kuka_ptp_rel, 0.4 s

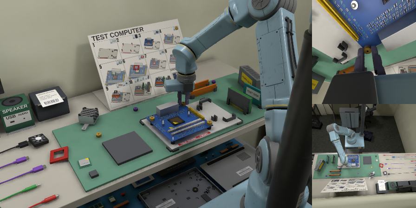R joints 40 36 44 109 -48 56 -148, 529 -67 53, 0 0 -100, 42 91 0, 16. Torso joints 464. Base. Camera -257 564 625, 73 -46 -50, -55 -84 -2

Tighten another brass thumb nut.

PTP_REL {A1 -6.62, A2 -3.29, A3 -9.38, A4 0.79, A5 8.42, A6 -3.52, A7 37.19}
GRIP(9.1)
